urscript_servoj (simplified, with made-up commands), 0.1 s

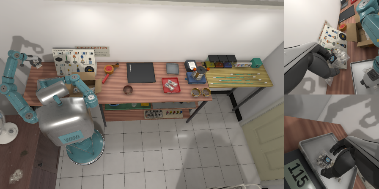R joints 89 -13 -90 74 45 -80 78, 498 170 63, 0 0 -100, 97 22 0, 60, tips 15 9 124, 21 84 125, 4 84 125. L joints 112 29 -65 64 106 -90 -26, 569 139 341, 0 0 -100, -35 94 0, 20, tips 16 -28 124, 21 -62 125, 4 -63 125. Torso joints 276. Base. Camera -697 -269 1734, 43 -25 -87, -35 -93 10
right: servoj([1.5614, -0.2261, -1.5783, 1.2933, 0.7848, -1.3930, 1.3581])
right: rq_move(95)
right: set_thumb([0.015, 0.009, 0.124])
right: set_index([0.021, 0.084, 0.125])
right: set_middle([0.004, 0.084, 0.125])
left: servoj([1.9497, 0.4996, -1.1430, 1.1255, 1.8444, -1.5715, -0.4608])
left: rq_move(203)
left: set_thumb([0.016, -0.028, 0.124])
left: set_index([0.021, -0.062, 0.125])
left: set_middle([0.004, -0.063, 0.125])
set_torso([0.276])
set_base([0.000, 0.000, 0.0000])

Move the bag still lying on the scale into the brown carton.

right: servoj([1.5414, -0.2276, -1.6045, 1.2821, 0.7694, -1.3672, 1.3699])
right: set_thumb([0.015, 0.010, 0.124])
left: rq_move(241)
left: set_thumb([0.016, -0.035, 0.122])
left: set_index([0.021, -0.059, 0.124])
left: set_middle([0.004, -0.060, 0.124])
